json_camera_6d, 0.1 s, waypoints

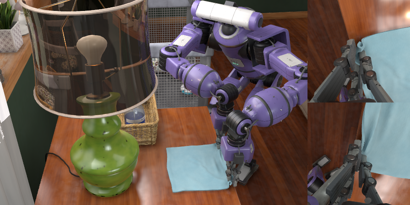R 280 176 1547, 0 84 54, -100 3 -5, 3. L 291 277 1389, 0 85 53, -100 3 -5, 2. Camera 1652, -2 -84 -54
{"right": {"position": [0.280, 0.176, 1.547], "rotation": [0.059, 0.536, -0.842, -0.998, 0.033, -0.049], "gripper": 0.003}, "left": {"position": [0.291, 0.277, 1.389], "rotation": [0.057, 0.530, -0.846, -0.998, 0.034, -0.046], "gripper": 0.002}}

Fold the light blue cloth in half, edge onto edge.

{"right": {"position": [0.298, 0.167, 1.540], "rotation": [0.060, 0.537, -0.841, -0.998, 0.058, -0.034], "gripper": 0.006}, "left": {"position": [0.309, 0.268, 1.382], "rotation": [0.073, 0.530, -0.845, -0.997, 0.064, -0.045], "gripper": 0.000}}
